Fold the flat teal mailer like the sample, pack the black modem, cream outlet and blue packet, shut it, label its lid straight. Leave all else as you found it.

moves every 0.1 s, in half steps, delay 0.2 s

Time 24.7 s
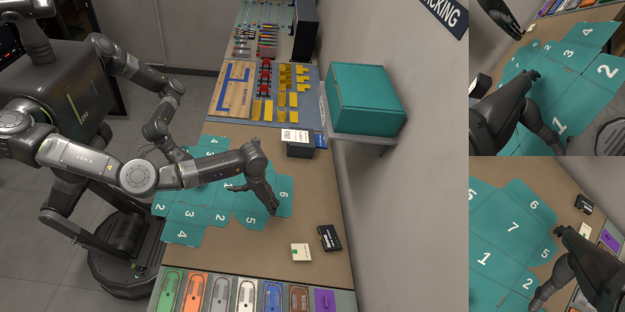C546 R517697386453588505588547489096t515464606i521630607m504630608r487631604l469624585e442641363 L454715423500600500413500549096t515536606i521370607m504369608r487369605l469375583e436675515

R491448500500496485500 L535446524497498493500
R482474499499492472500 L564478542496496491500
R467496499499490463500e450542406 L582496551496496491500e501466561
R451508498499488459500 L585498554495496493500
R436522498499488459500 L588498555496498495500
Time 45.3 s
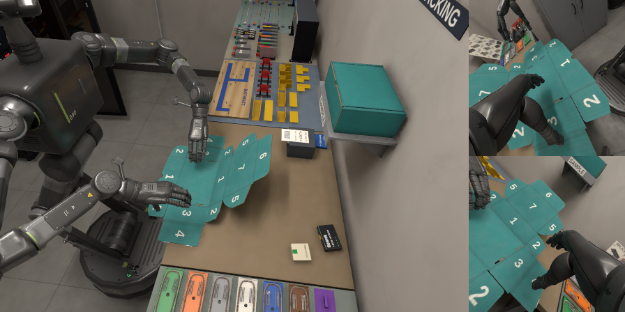C546 R448689379531595506593468520091t515494625i521600626m504599625r488600622l472600604e367640306 L459706458501600500510500599096t515522618i521384619m504384620r488384616l472387596e423645545

hold
hold
hold
hold
hold
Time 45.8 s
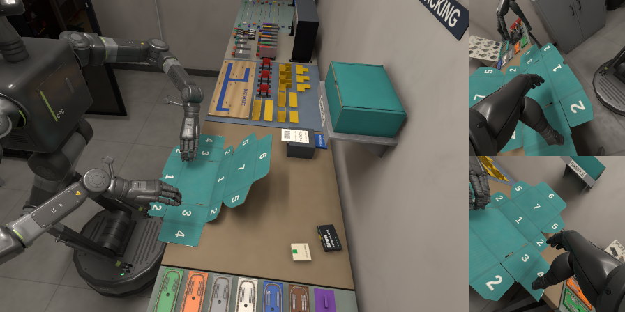C546 R447690379530595506593469520091t515494625i521600626m504599625r488600622l472600605e364641306 L458707458500600500510500600096t515522618i521384619m504384620r488384616l472387596e419646544

hold
hold
hold
hold
hold
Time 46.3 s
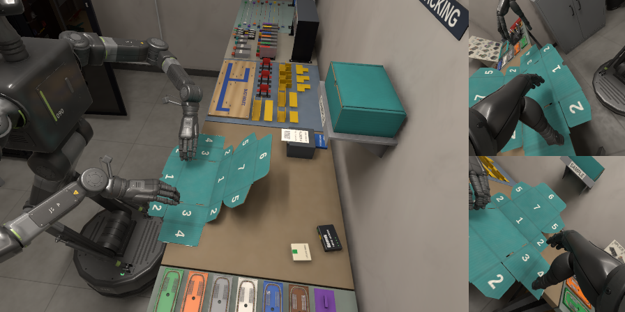C546 R445689379531595506593469520091t515494625i521600626m504599625r488600622l472600605e364641306 L456707458500600500510500600096t515522618i521384619m504384620r488384616l472387596e419646545

R480512524501500493500r500499500l500499501 L532500493
R460524548502498486500t500506501i500497501m500498500r500498500l500498501 L565504484
R452536569505498481500t500501500i500498500 L591512477500502500500
R455538577506498478500t500505501i500498500r500497500l500498501 L590526480
R459542586507498475500t500517501i500492501m500495500 L563542485500502500500
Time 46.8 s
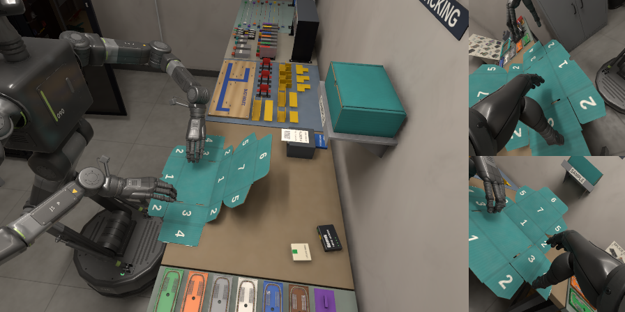C546 R440694387538592508590461520086t515497625i521598626m504598625r488599622l472599605e363648309 L468708455500600500510500599096t515522618i521384619m504384620r488384616l472387596e424647537

R467540589507498475500t500500499i500499499m500498500e502594554 L526552495
R476536594503500481500t500507500i500496500m500497500e514594566 L504546500
R484532597501502487500t500491498i500503499m500501500e521590578 L499530503502500499500
R492534595502504490500t500494499e521586587 L497524503
R499544588502506490500e514576586 L496528502t500499500
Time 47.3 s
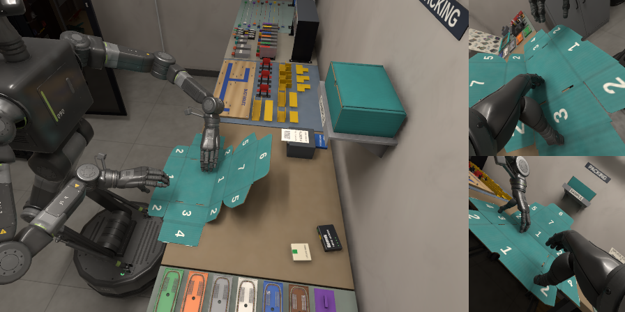C546 R433704411554583512581445518075t515504625i521594626m504595625r488597622l472597606e365672324 L477717453500600499511501599096t515522618i521384619m505384619r488384616l472387596e427653527

R505556561502506490500e503558571 L496528502505504502500
R514564536500508491500 L496528502505506502500m498500502
R532546508500510496500
R543520494501510497500 L495528502m499501503
R535488489503510497500
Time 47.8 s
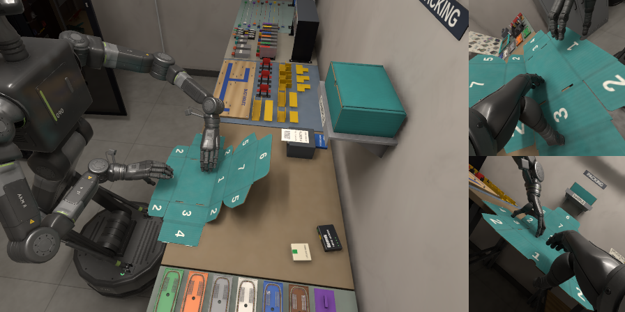C546 R435717425561579509578439512083t515498624i521596625m504596625r488597622l472597606e366686341 L477718453501600498513502599096t516523617i521384619m504384618r488384616l472387596e428653527

R515466494502510495500
R508454494500510496500e510500507 Lt498498501m499501503
R513452494499510498500
R522450495500510500500 Lm500501503
R528454494500508500500 Lt498497501
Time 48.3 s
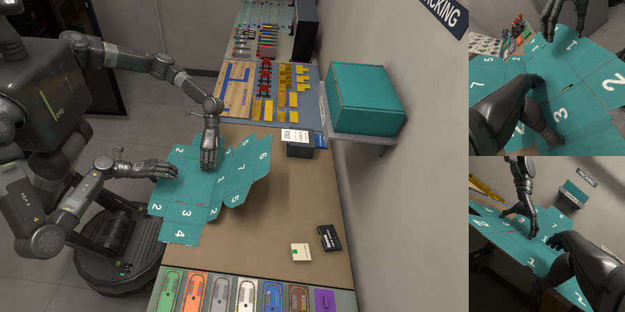C546 R440709423564577504577436505087t516494624i521596625m504596625r488597622l472597606e369687343 L477717453501600498513502599096t516523617i521384619m503384619r488384616l472387596e427653527

R536456493500504504500t499506501 Lm500500503
R542462492500502509500t499508502
R549470492500502515500t500509502 Lt497497501
R551478493500500520500t500510502e548482505 Lt497497501
R553486492500500524500t500511502e552478503 Lm501500502
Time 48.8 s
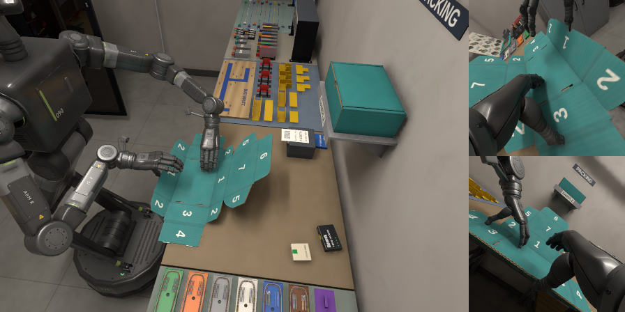C546 R447699422559580501580441502089t515492624i521596625m504596625r488597622l472597606e375686345 L477717453501600497513503599096t516522617i521384619m503384620r488384616l472387596e427653527

R555494491500500524500t500511501e549476507
R557500490501500526500t500511501 Lt497496501
R557506490499500527500t500510501
R555512491500500524500t501509501 Lm501501501
R553518492501500522500
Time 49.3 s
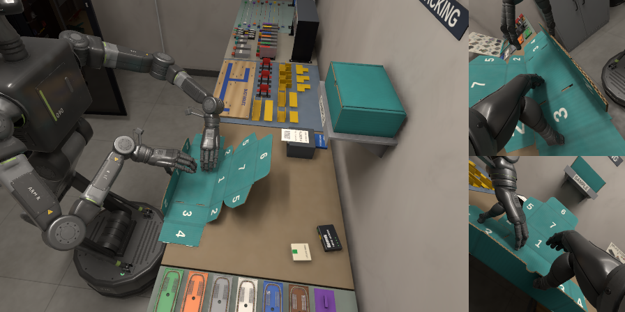C546 R459699420540592501592460502084t515497624i521596625m504596625r488597622l472597606e387680347 L477717453501600497513503599096t516522617i521384619m504383620r488384616l472387596e427653527

R547522492500500520500 Lt496497501
R541524493500500515500
R534522494
R525518493501500502500
R515512494 Lm501502502
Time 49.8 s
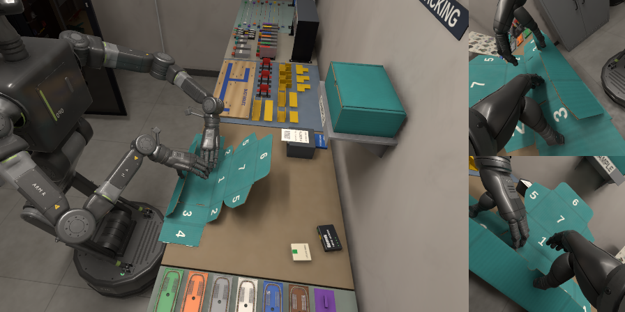C546 R468703419526597500597474502083t514498624i521596625m504596625r488597622l472597606e393677350 L477717453501600498513502599096t516522617i521384619m504383619r488384616l472387596e427653527

R507506495t501508502
R492494497500504500500 Lt496496501
R473482499500508500500e497502497
R455478502500510496500e490508498 Lt495496501
R443484504500510491500t501504500e479516498 Lm500503503
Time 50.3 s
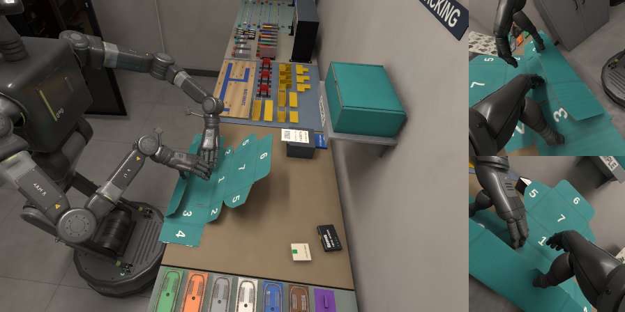C546 R466702419526597500597474500080t515501625i521596625m504596625r488597622l472597606e393677350 L477717453501600498512502599096t516522617i521384619m504383619r488384616l472387596e427653527

R433498506499510487500t501502500
R431508498497510484500t501500500
R439514461497508484500t500498500
R452514421499506487500t499495499e432492425
R457514399500504489500t499495499e426474406 Lm501504503
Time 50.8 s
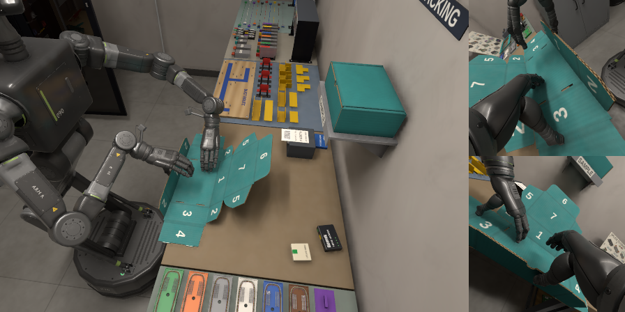C546 R450701417537593496592463492078t516503626i521596625m504596625r488597622l472597606e384683347 L477717453501600498512502599096t515522617i521384619m504383619r488384616l472387596e427653527

R461516397500504489500e424464407 Lt496497501
R476518410499506487500e432466425
R493518424498506486500t500499500e443470446 Lt497497501
R501520434497504484500e453472457
R506520438497504484500e460474465 Lt498497501m501504502
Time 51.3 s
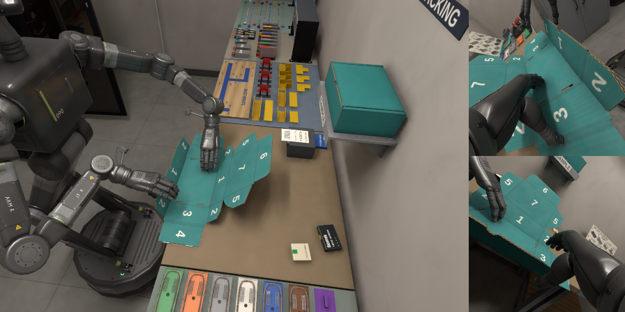C546 R443704394547588494587452488083t515498625i521596625m504596625r488597622l472597606e366675327 L477717453501600497512502599096t515522617i521384619m504384620r488384616l472387596e427653527

R518518453
R536514473t500498500i500502500m500502500r500502500l500501499 Lt498497501
R551510486501502508500 Lt499496502
R560504491503502516500t500497500i500503500m500503500r500503500l500503499
R568502492504508524500t500497500i500503500m500504500r500503500l500503499
